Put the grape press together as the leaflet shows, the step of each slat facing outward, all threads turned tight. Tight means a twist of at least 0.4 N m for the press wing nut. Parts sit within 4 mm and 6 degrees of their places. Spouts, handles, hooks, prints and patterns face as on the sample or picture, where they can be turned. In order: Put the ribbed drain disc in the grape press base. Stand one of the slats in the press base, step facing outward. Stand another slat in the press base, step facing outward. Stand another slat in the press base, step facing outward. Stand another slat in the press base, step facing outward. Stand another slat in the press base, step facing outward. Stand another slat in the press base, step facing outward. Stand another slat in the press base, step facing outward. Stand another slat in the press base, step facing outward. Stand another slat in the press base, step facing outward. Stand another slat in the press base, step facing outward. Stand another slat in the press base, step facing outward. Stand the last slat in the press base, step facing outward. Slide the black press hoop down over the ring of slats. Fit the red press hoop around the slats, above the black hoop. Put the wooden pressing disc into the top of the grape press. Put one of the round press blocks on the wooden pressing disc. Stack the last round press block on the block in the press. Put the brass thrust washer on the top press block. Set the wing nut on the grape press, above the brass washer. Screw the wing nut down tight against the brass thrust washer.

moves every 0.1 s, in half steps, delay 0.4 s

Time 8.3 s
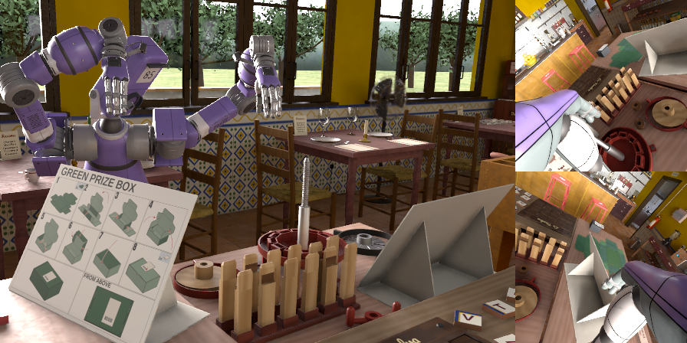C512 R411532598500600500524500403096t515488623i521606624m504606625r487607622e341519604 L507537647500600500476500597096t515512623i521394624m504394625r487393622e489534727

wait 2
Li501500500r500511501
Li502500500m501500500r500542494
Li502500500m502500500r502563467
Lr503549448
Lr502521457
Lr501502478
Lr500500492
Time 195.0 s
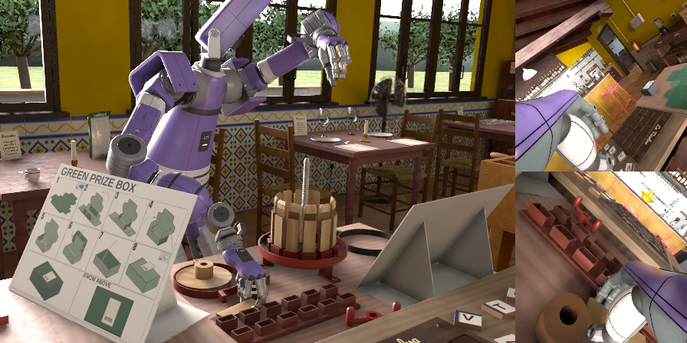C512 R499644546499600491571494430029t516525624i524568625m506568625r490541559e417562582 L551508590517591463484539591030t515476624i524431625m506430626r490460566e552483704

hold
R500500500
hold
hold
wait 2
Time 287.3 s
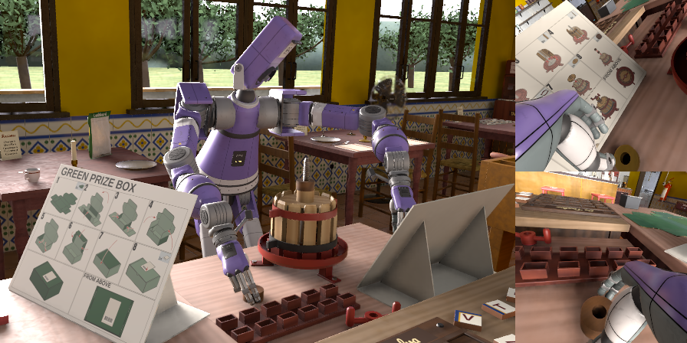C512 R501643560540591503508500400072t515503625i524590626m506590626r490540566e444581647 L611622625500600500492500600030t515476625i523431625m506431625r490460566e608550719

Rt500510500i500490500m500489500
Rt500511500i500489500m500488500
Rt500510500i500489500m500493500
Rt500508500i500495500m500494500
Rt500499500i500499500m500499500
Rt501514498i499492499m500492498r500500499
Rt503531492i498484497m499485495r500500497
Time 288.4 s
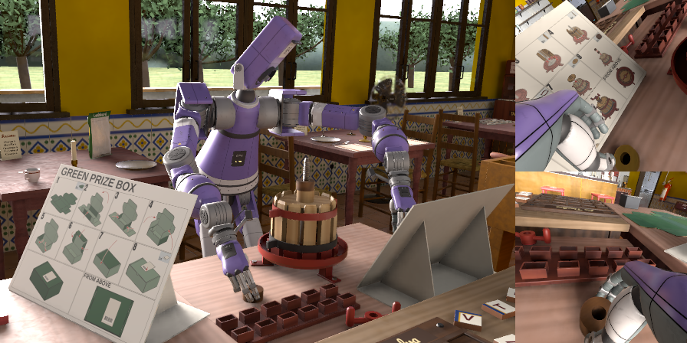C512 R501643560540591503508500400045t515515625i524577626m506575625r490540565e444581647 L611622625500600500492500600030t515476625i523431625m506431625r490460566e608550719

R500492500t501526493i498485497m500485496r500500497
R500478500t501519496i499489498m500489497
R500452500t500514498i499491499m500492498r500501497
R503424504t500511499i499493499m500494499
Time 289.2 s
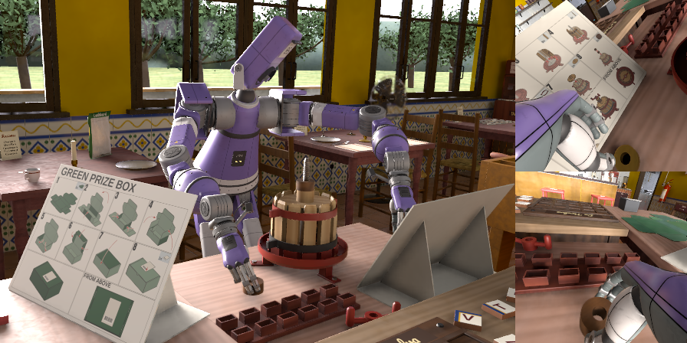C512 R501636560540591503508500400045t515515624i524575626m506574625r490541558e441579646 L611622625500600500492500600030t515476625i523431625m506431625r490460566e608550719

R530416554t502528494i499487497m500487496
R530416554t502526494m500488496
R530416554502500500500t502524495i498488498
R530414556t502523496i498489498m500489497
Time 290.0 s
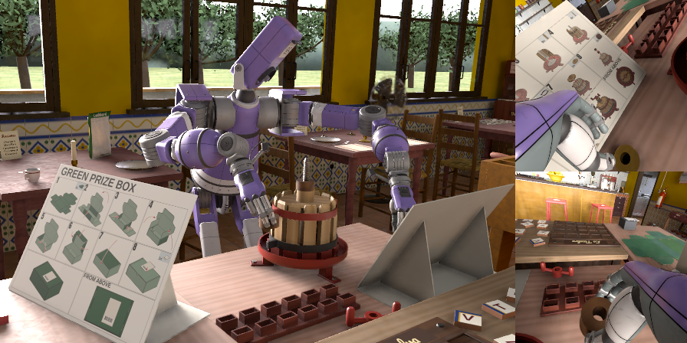C512 R511597580541591503506500400044t515516624i524575625m506574625r490543556e427566644 L611622625500600500492500600030t515476625i523431625m506431625r490460566e608550719

R530416552502500502500
R530416554e529454492
R535420560502500500500e535452493
R542430565502502500500e542456494
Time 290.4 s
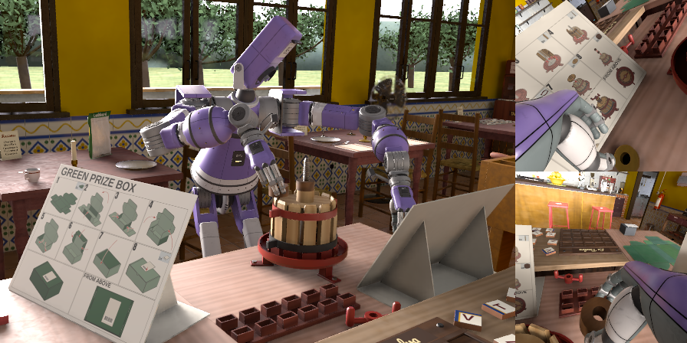C512 R518579591541591503505501400044t515515624i524575625m506574625r490543556e428559642 L611622625500600500492500600030t515476625i523431625m506431625r490460566e608550719

R550452569500500500500e546464495
R557480571498494500500e546482497
R553496559498492500500
R538506541498496500500
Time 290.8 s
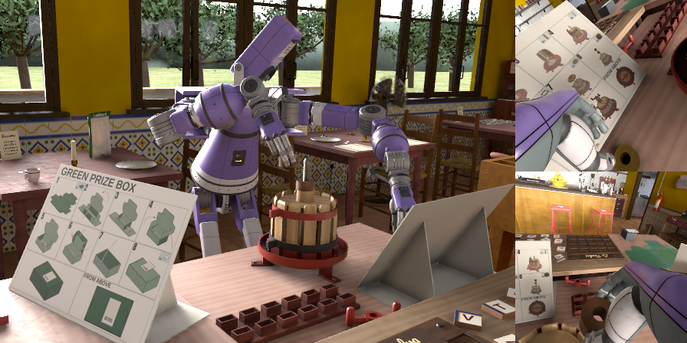C512 R525562604541591503504502400044t515515624i524575625m506574626r490543556e435550640 L611622625500600500492500600030t515476625i523431625m506431625r490460566e607550719

R522508523498498498500
hold
hold
hold
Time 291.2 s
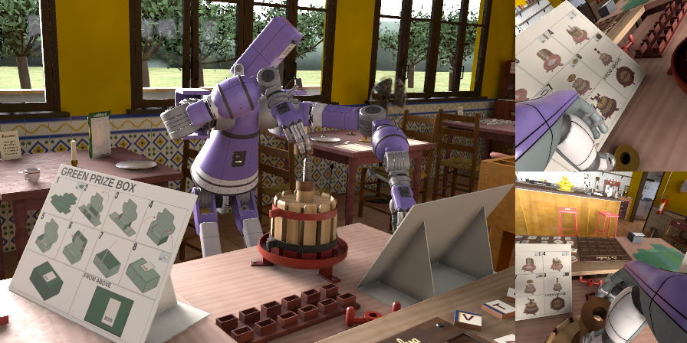C512 R536557617540591503507500400044t515515624i524575625m506574626r490543556e445545639 L611622625500600500492500600030t515476625i523431625m506431625r490460566e608550719

hold
hold
hold
hold
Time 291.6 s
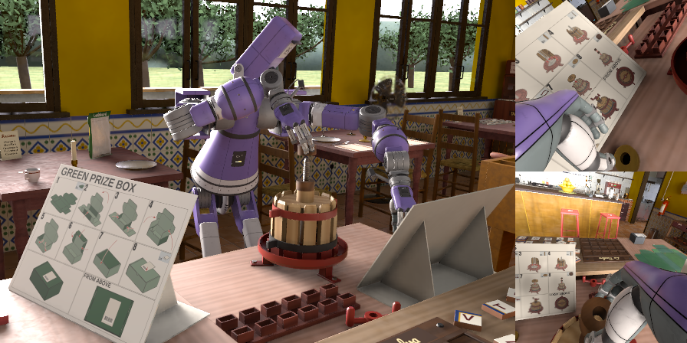C512 R538558619541591503508500400044t515515624i524575625m506574626r490543556e447546639 L611622625500600500492500600030t515476625i523431625m506431625r490460566e608550719

R499508496
R501516496
R503522495
R502524498
R500526500
R500526502
R500524500
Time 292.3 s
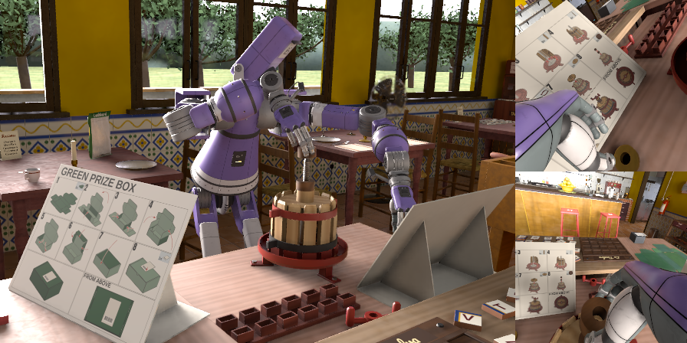C512 R538561618541591503508500400044t515515624i524575625m506574626r490543556e446547639 L611622625500600500492500600030t515476625i523431625m506431625r490460566e608550719

R500520500
R500512500
hold
hold
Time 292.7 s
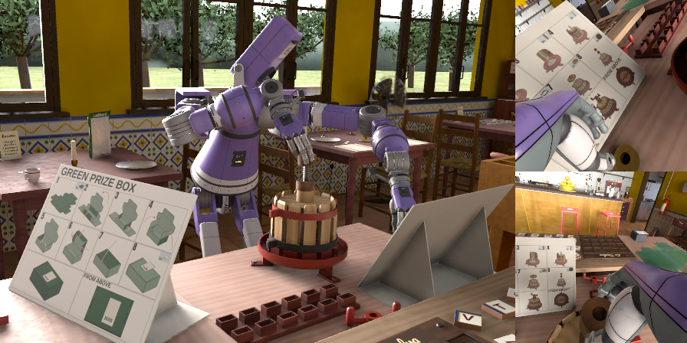C512 R538566618541591503508500400044t515515624i524575625m506574626r490543556e446550639 L611622625500600500492500600030t515476625i523431625m506431625r490460566e608550719

hold
R500514500
R500528500
R500536500
R500534500e492510501
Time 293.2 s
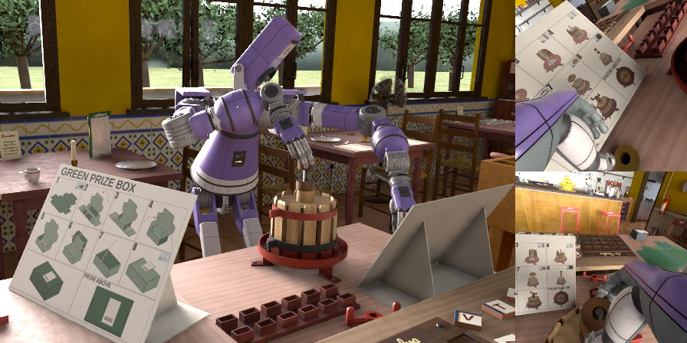C512 R538568618541591503508500400044t515515624i524575625m506574626r490543556e445552639 L611622625500600500492500600030t515476625i523431625m506431625r490460566e608550719

R500528500e492508501
R500520500
R500512500
hold
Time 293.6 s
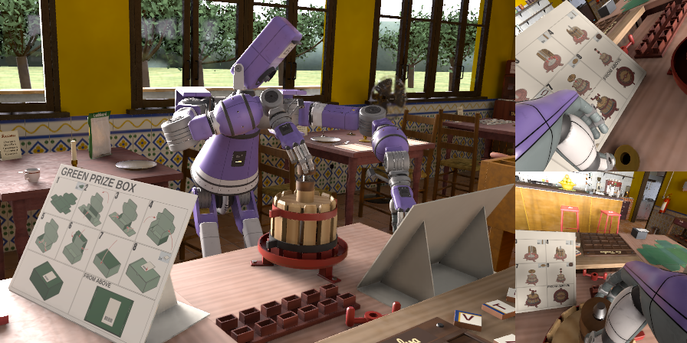C512 R538573618541591503508500400044t515515624i524575625m506574626r490543556e445555640 L611622625500600500492500600030t515476625i523431625m506431625r490460566e608550719

hold
R500502500t500510499i499495499m500496499 L500508500t500505500i501494500m500495500
R500500500t499500500i500499500m500499500 L500518500t500511500i501489500m500489500
R500498500t500499500i500501500m500501500 L500534500t500516500i500485500m500484500
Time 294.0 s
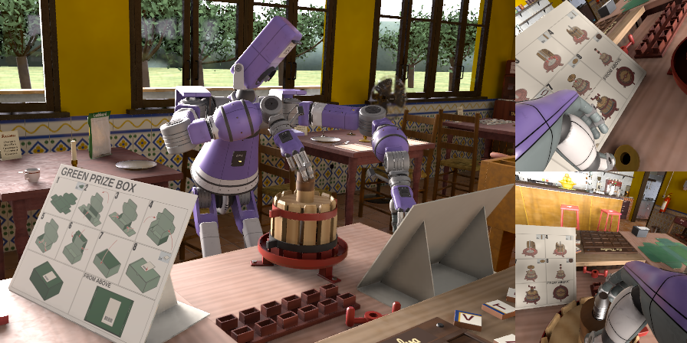C512 R538578618541591503508500400044t515515625i524575625m506574626r490543556e444556640 L611622625500600500492500600030t515476625i523431625m506431625r490460566e608550719

R498496500t500499500i500502500m500502500 L500542500t500514500i500487500m500486500
R496482499t500499500i500502500m500503500 L502536500
R488466498t500498500i500503500m500503500 L500524500
R464458489500498502500t500493500i500508500m500509500r500499504 L500512500
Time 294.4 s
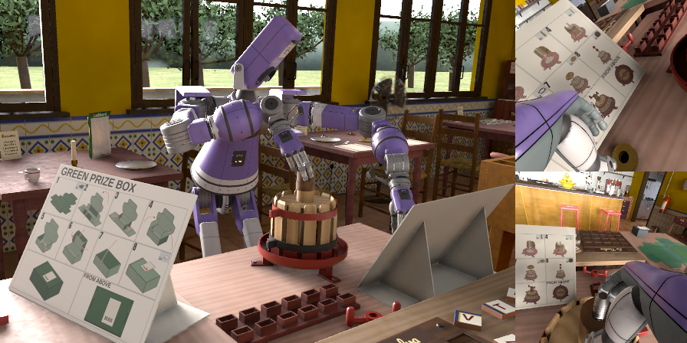C512 R538578618541591503508500400047t515513625i524575625m506574626r490543556e444556640 L611625625500600500492500600045t515483625i524423625m506423625r490460566e607551719

R438462479500494502500t500490500i499512500m500513500r500499505
R419488469500492502500t500493500r500499505
R408518463500490502500r500499505e405512516
R403534459500490502500r500499505e400516525
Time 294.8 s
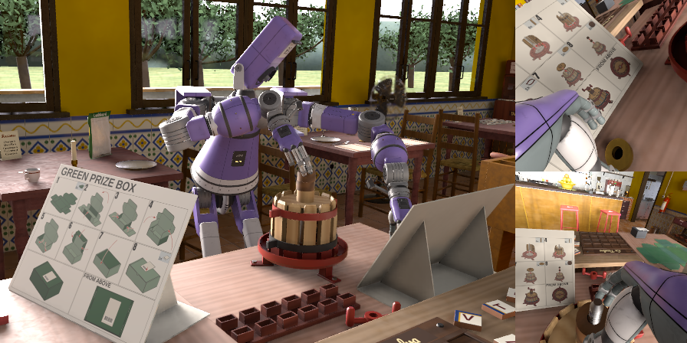C512 R536573618541591503508500400052t515511625i525579625m506578626r490543556e443554640 L611632625500600500492500600067t515494625i524412625m506412625r490460566e606555717

R405536459498490502500e409514529
R403536459499490504500
R403536461501490504500
R403534459500490502500
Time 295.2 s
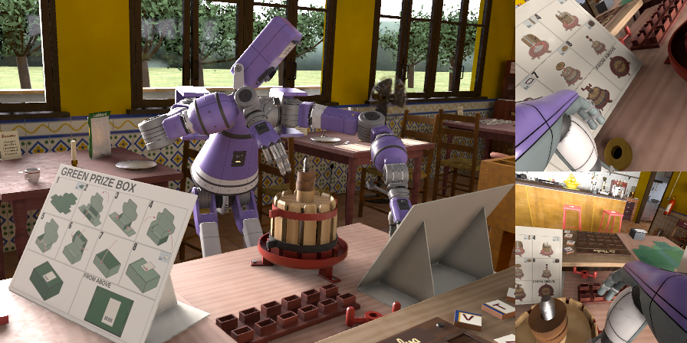C512 R518572611539592506514500401072t515503625i524590625m506590626r490541563e427554642 L611632625500600500492500600067t515494625i524412625m506412625r490460566e606555717

R403536457500490502500
R405534459498490502500
R407534461498490502500 L500500500
R405534461498492502500e457494535
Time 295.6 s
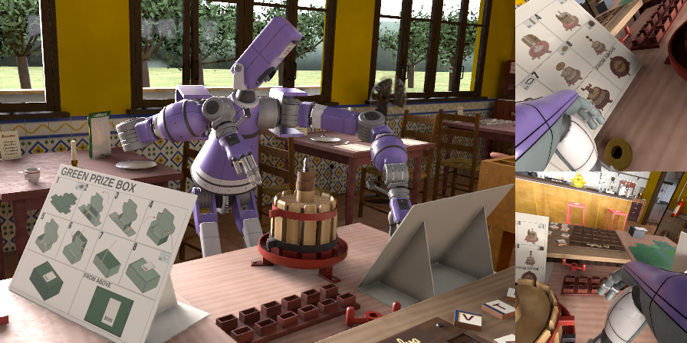C512 R497580603536593508522500402072t515503625i524590625m506590626r490540566e408557649 L611632625500600500492500600067t515494625i524412625m506412625r490460566e606555717

R412532464500492502500e466492529
R431524472500492502500
R459516482
R481508493498498502500
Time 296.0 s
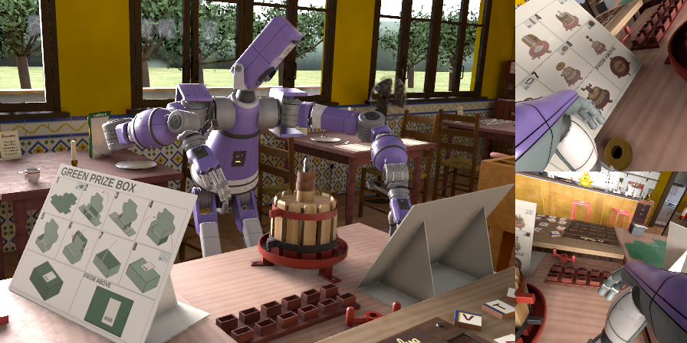C512 R476588594534593510529499404072t515503625i524590625m506590626r490540566e395559658 L611632625500600500492500600067t515494625i524412625m506412625r490460566e606555717

hold
R500500500
hold
L500502500
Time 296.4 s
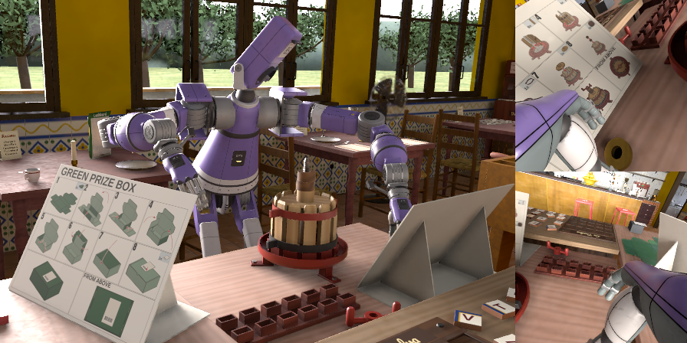C512 R463592589533594511534500406072t515503625i524590625m506590626r490540566e390558663 L611632625500600500492500600067t515494625i524412625m506412625r490460566e606555717

L500516498
L501530496
L501540496
L500544500
L500540500
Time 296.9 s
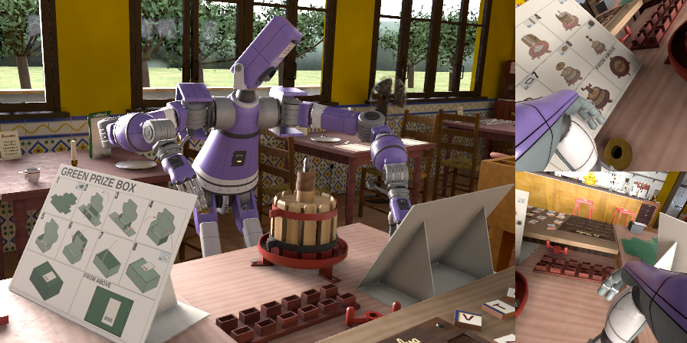C512 R462593589532594511534500406072t515503625i524590625m506590626r490540566e390558663 L611633625500600500492500600067t515494625i524412625m506412625r490460566e606555717

L500530498
L500520500
hold
hold
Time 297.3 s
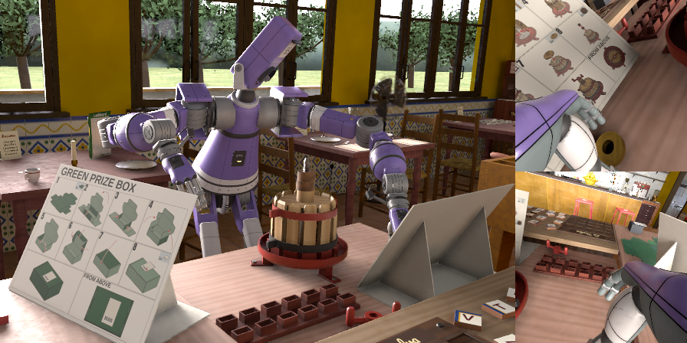C512 R462593589532594511534500406072t515503625i524590625m506590626r490540566e390558663 L611641624500600501492499600067t515494625i524412625m506412625r490460566e605560715

Lt500498500i500503500m500503500
Lt500492500i500509500m500509500
Lt500489500i500513500m500512500
Lt500490500i500512500m500512500
Lt500490500i500505500m500505500
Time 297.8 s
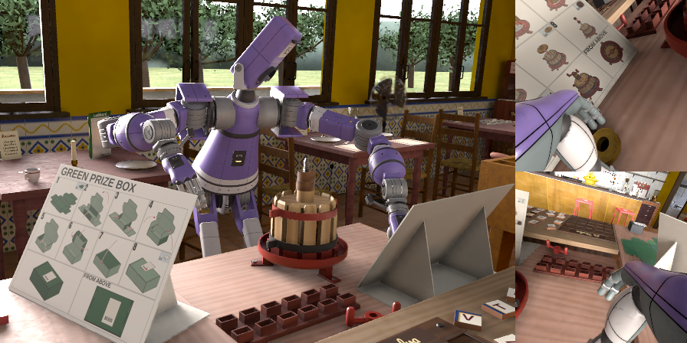C512 R462593589532594511534500406072t515503625i524590625m506590626r490540566e390558663 L611645624500600500492500600067t515494625i524412625m506412625r490460566e604562714

Lt500497500i500499500m500505500
Lt500495499i499504499m500503499
Lt501478495i498514497m499511497r500500498
Lt503463488i498520495m499517494r500500497
